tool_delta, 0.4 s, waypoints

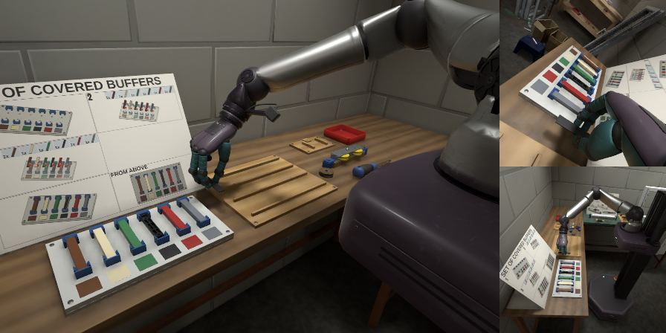R -69 340 601, -3 100 -3, -78 -4 -63, 10, tips 15 34 124, 24 59 126, 6 59 125, -10 43 56, -22 42 51. Base. Camera 398, 3 45 89, 100 -6 0

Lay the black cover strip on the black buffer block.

R520619505499500500490t501514495i499494498m499493497r500499500l501499500 B500500500
